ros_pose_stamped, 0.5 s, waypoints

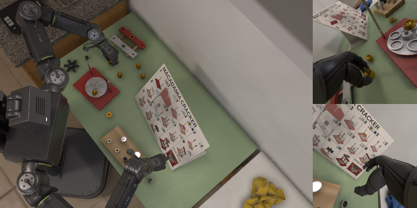R 526 -65 177, 0 0 -100, 87 50 0, 54, tips 13 6 104, 20 73 105, 5 73 105, -8 34 55, -18 33 50. L 247 446 52, 0 0 -100, -86 52 0, 18, tips 13 -21 104, 20 -53 105, 5 -51 105, -8 -34 51, -18 -33 47. Base. Camera 488 -278 1550, 1 33 -94, 99 10 4
right_pose: {position: {x: 0.5261, y: -0.0651, z: 0.1775}, orientation: {x: -0.500, y: -0.866, z: -0.002, w: 0.002}}
right_gripper: {position: 0.0542}
right_thumb: {thumb_x: 0.0126, thumb_y: 0.0060, thumb_z: 0.1042}
right_index: {index_x: 0.0196, index_y: 0.0728, index_z: 0.1053}
right_middle: {middle_x: 0.0051, middle_y: 0.0728, middle_z: 0.1049}
right_ring: {ring_x: -0.0084, ring_y: 0.0338, ring_z: 0.0550}
right_little: {little_x: -0.0177, little_y: 0.0330, little_z: 0.0499}
left_pose: {position: {x: 0.2474, y: 0.4463, z: 0.0518}, orientation: {x: 0.492, y: -0.871, z: -0.001, w: 0.000}}
left_gripper: {position: 0.0185}
left_thumb: {thumb_x: 0.0128, thumb_y: -0.0211, thumb_z: 0.1043}
left_index: {index_x: 0.0197, index_y: -0.0531, index_z: 0.1048}
left_middle: {middle_x: 0.0049, middle_y: -0.0511, middle_z: 0.1053}
left_ring: {ring_x: -0.0083, ring_y: -0.0340, ring_z: 0.0514}
left_little: {little_x: -0.0176, little_y: -0.0331, little_z: 0.0466}
base: {forward: 0.0000, left: 0.0000, turn_left: 0.000}

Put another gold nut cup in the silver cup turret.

right_pose: {position: {x: 0.5270, y: -0.0650, z: 0.1769}, orientation: {x: -0.500, y: -0.866, z: -0.001, w: 0.003}}
right_gripper: {position: 0.0540}
right_thumb: {thumb_x: 0.0129, thumb_y: 0.0057, thumb_z: 0.1038}
right_index: {index_x: 0.0195, index_y: 0.0728, index_z: 0.1054}
right_ring: {ring_x: -0.0085, ring_y: 0.0341, ring_z: 0.0547}
right_little: {little_x: -0.0175, little_y: 0.0328, little_z: 0.0493}
left_pose: {position: {x: 0.3561, y: 0.3655, z: 0.1100}, orientation: {x: 0.438, y: -0.899, z: 0.001, w: 0.001}}
left_gripper: {position: 0.0030}
left_thumb: {thumb_x: 0.0138, thumb_y: -0.0356, thumb_z: 0.1007}
left_index: {index_x: 0.0187, index_y: -0.0468, index_z: 0.1034}
left_middle: {middle_x: 0.0050, middle_y: -0.0446, middle_z: 0.1029}
left_ring: {ring_x: -0.0082, ring_y: -0.0349, ring_z: 0.0479}
left_little: {little_x: -0.0177, little_y: -0.0336, little_z: 0.0443}
base: {forward: 0.0000, left: -0.0001, turn_left: 0.000}
